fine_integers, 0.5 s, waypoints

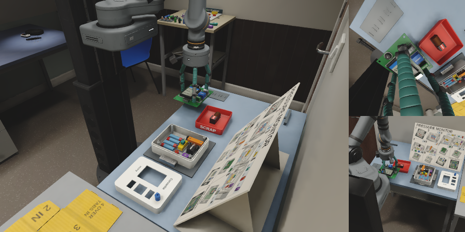R 410 44 71, 1 0 -100, 100 -5 1, 99. Base. Camera 796 -723 588, -43 68 -60, 85 53 -1
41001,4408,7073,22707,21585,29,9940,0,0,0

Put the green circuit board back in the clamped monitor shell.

42923,-1651,8494,26219,17208,71,8306,0,52,0
